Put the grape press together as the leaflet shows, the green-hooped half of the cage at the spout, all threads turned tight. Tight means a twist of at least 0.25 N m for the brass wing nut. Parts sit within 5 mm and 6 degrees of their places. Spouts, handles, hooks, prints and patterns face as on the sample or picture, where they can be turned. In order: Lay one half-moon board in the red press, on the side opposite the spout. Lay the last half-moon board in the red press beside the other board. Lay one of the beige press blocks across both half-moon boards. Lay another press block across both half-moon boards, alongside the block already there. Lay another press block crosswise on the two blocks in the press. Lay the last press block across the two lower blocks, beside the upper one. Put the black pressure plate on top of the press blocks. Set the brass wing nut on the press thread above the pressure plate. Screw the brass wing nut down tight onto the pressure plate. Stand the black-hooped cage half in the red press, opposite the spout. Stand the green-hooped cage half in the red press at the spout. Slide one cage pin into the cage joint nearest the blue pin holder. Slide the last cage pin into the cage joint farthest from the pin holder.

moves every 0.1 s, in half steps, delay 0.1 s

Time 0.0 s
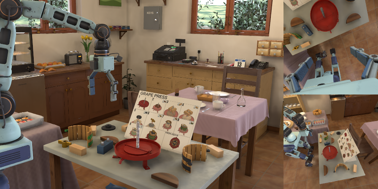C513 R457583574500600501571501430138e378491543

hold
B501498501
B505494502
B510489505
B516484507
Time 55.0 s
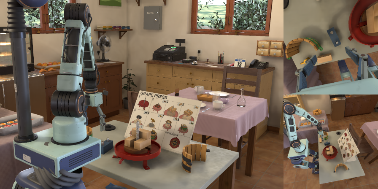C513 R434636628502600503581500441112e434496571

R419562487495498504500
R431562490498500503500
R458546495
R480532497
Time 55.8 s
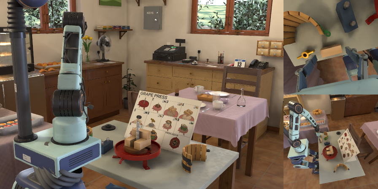C513 R416653625499600500581501441112e426504587

R498510499
R499522497
R499534497
R498540496498500499500
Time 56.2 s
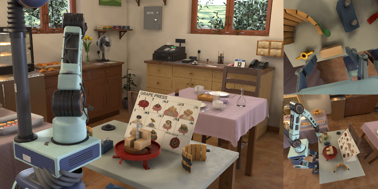C513 R416656625499600500581501441112e426505589

R499532497
R500522500
R500514500
R500508500
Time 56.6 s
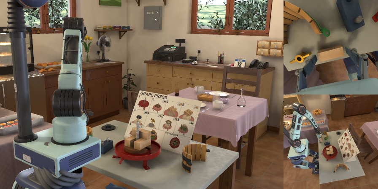C513 R416662624499600499581500441112e424510595

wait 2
R500500500
hold
R500500500500498500468
hold
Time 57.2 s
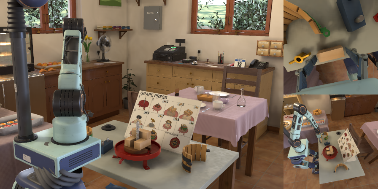C513 R416663624499600500581500441112e424510596

hold
hold
hold
hold
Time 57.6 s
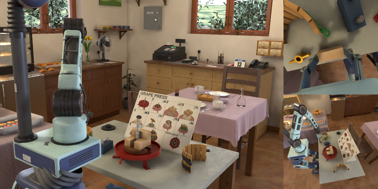C513 R416663624499600500582500442093e424510596

hold
R500490500
R506476499
R526460493
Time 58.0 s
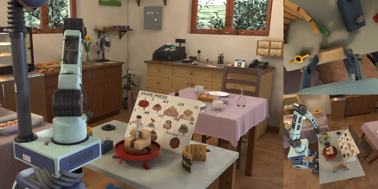C513 R416662624500600500582500442093e424510595

R548448487
R567444483500502500500
R579444479
R584448475
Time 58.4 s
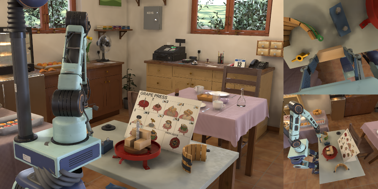C513 R425652622499600500581501442093e431502585

R586450476
R586452476
R589450475
R590450473
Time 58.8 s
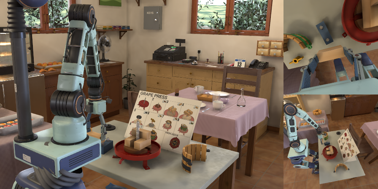C513 R443641617499600500581501442093e439496571

R587454474
R590456473
R591460472
R593468471
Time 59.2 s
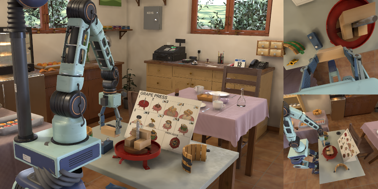C513 R463631611499600500581501442093e441493559

R594478469
R585496473
R573512477
R547520485
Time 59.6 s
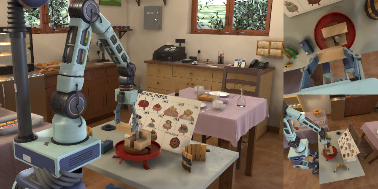C513 R483626605499600500581501442093e445493557

R525520494
R508514498
hold
hold
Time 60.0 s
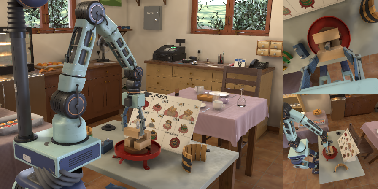C513 R490630603499600500581500442093e449495560

hold
R501506503
R501514506497502501500
R502520508
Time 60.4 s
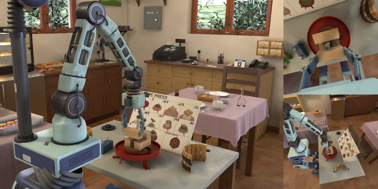C513 R490630603500600500581500442093e450495560

R503518507
R504514505
R503508502
R503506502
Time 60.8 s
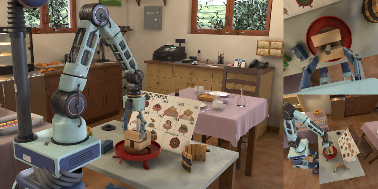C513 R490634605499600499581500441093e453497564

R502504501
hold
hold
R500500500500500500519
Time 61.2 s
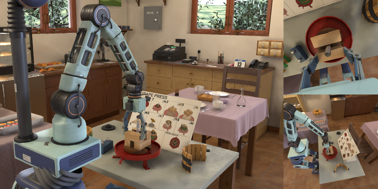C513 R491635605499600499581500441093e453497565

hold
hold
hold
hold
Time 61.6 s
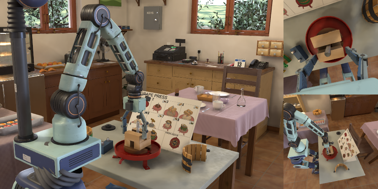C513 R491635605499600499581500441112e454497565

hold
R500498500
R500488500
R499474502
R499452506
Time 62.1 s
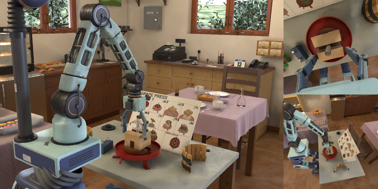C513 R491633605499600499581500441112e453497564

R496434514
R491430534
R486438557
R480454577
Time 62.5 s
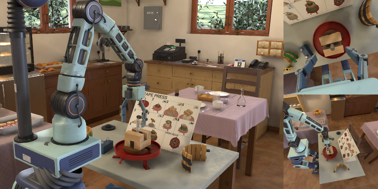C513 R489620610500600499581500441112e447494559

R476470591
R472488598
R470502601
R468514598
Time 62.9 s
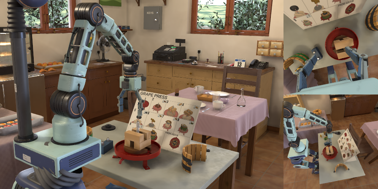C513 R483614630499600498581500441112e447496565

R465522598503496499500
R463528597504490500500
R464530595506484501500
R465534594509476501500
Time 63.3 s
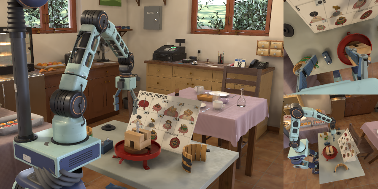C513 R476619651499600499583500445112e450502579

R462536592512470500500
R462536592514470500500
R462536592514468500500
R461538589513468498500
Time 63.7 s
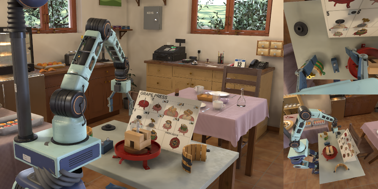C513 R467627671498600506593504464112e452510592

R460538591513468498500
R460538591514468497500
R460538591514468497500
R460540591512470496500
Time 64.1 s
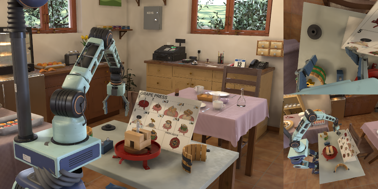C513 R459635690497599514599505488112e453521603

R462540587512470496500
R459544588512472496500
R463544586512476496500
R467546576509484496500
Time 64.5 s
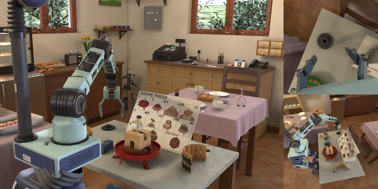C513 R450644709496598520600502509112e451536615

R474546564507490497500
R484538542
R492528521
R499514506
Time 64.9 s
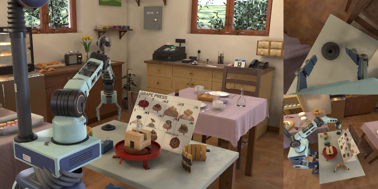C513 R445653721496597523599500516112e447551623

hold
hold
hold
hold
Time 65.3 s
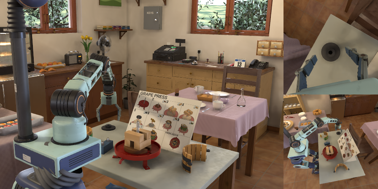C513 R445654721496597524599500516112e446553623

R499508502500500500460
R497518501500500500460
R497528498500500500460
R497530498500502500460
R497526498502502501467
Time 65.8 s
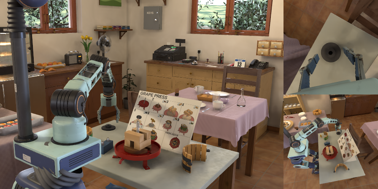C513 R444658721496597524599500516091e446554624

R498518499
R500512500500500500500
R502508501
hold
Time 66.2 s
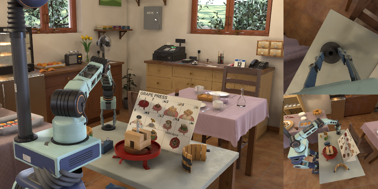C513 R444662721496597525599500515058e446557625

hold
hold
R500500500500500500468
hold
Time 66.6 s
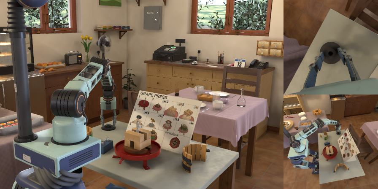C513 R444663721496597524599500515058e446557625

hold
hold
R500500500
hold
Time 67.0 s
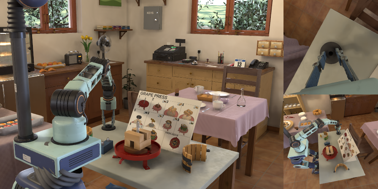C513 R444663721496597524599500515039e446557625

R500498500
R501488498
R503474492
R510452476
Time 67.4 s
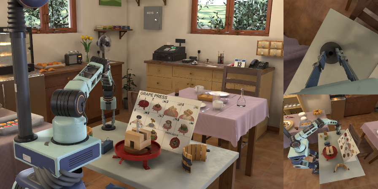C513 R444662721496597524599500515039e446556625

R520440456
R530434436
R537438422
R541442415
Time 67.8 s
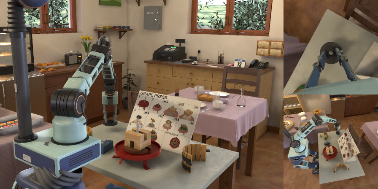C513 R448652712496597525599500515039e450541618

R541444415
R543446416
R543446416
R543448416
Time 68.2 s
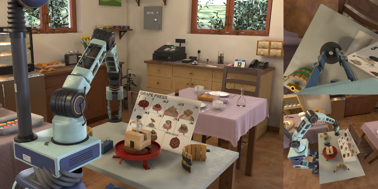C513 R458639692496597525599500515039e455523604

R543448416
R543450416
R544448414
R544450414
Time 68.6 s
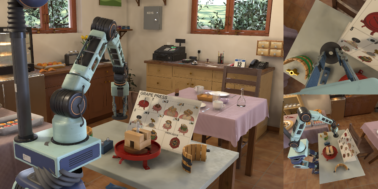C513 R468628673496597525599500515039e458510588

R543452416
R543454416
R543452412
R543454412
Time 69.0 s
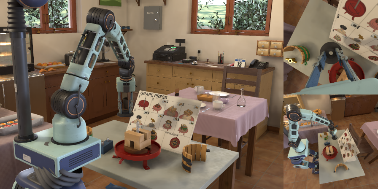C513 R477618655496597525599500515039e458501571

R542458413
R543460409
R539464407
R540470405
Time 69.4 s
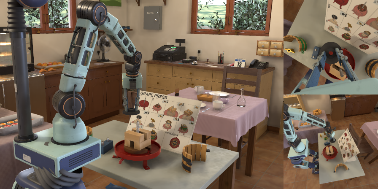C513 R486609635496597525599500515039e452494556

R538478406
R530492410
R521506421497500501500
R513514445
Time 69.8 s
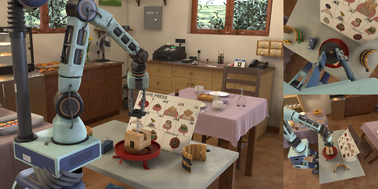C513 R494607615496597525599500515039e443491548

R506516471
R502510489
hold
R500498500
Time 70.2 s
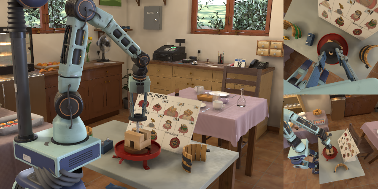C513 R495610610496597524599500515039e443491546

hold
R500500500
R501508503
R500520504503500499500
R498532503
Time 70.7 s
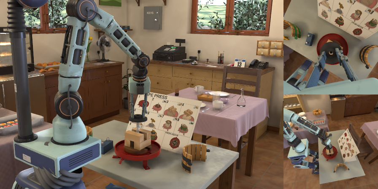C513 R495611610496597524599500515039e444491547

R500538500
R500542500
R500540500
R500530500
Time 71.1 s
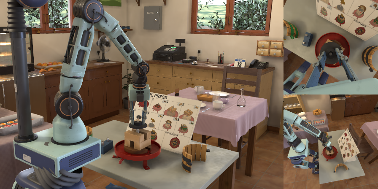C513 R495620610496597525599500515039e449493549

R500522500
R500514500
R498510499
R500504500
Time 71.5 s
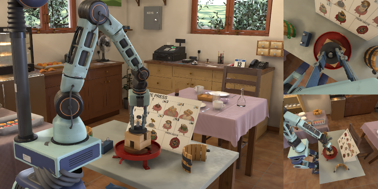C513 R495625610496597525599500515039e454494550

R500502500
hold
hold
R500500500500500500513
hold
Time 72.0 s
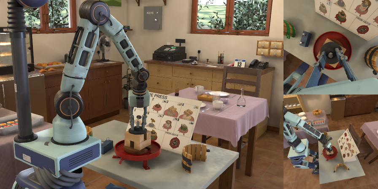C513 R495626610496597525599500515039e455494551

hold
hold
hold
R500488500
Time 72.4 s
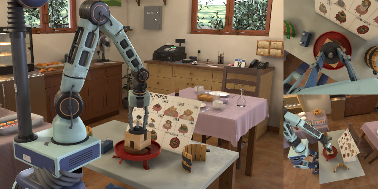C513 R495626611496597525599500515052e455494551

R499476502
R496464510
R488462523
R469466542498498499500
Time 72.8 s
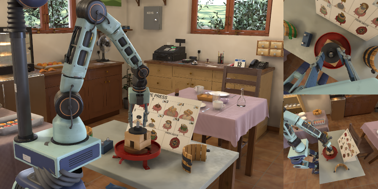C513 R495622611496597525599500515052e451493550

R446478556498496499500
R425490560498490499500
R415502553498484496500
R405512547494476494500
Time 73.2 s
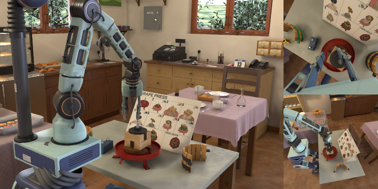C513 R484616622496597523598499519052e446492551

R399520541493472493500
R401524535493468493500
R401526530494468494500
R400528528494468494500
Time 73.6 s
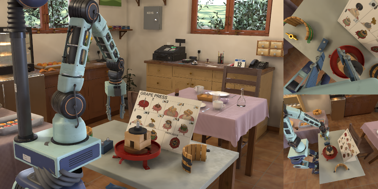C513 R463620631498598518592495538052e444493556

R397530525493466496500
R400532525493466496500
R401534523493466496500
R401536523493468496500
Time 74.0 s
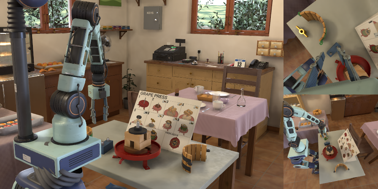C513 R441627636499599512580494560052e444495566

R400538520492468497500
R401540519492466497500e492534573
R404542518492468497500
R406546519494472499500
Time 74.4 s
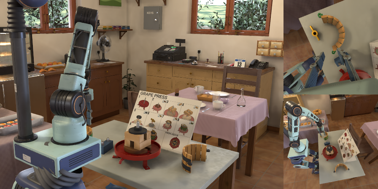C513 R419635640500600505562496578052e442501581

R407548520494474501500
R418552518497482501500
R432552514497490501500
R455542508
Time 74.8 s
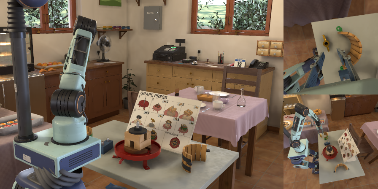C513 R400646644500600500547500588052e435511596

R481528504
R496514502
R499504502502500501500
R500500500
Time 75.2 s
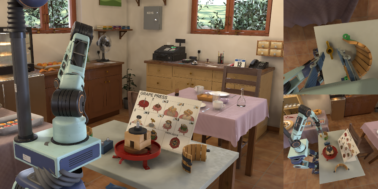C513 R394652645500600499545500589052e431516602

hold
R500502500500500500497
R499510497
R499522494
